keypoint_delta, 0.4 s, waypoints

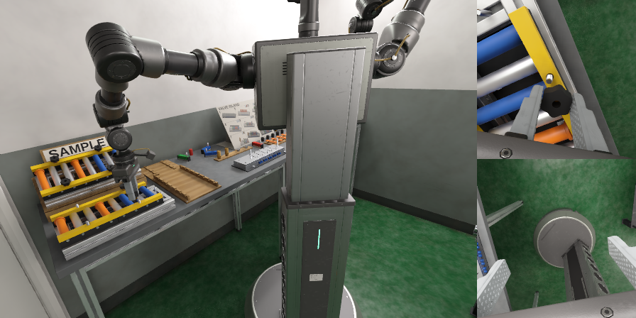R 513 102 1121, 0 100 0, 78 0 -62, 110. L -399 404 732, 0 100 0, 10 0 -100, 31. Base. Camera 525, -3 38 93, 100 7 0

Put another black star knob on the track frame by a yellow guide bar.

R500500500 L507508510498500532503500470 B500500500
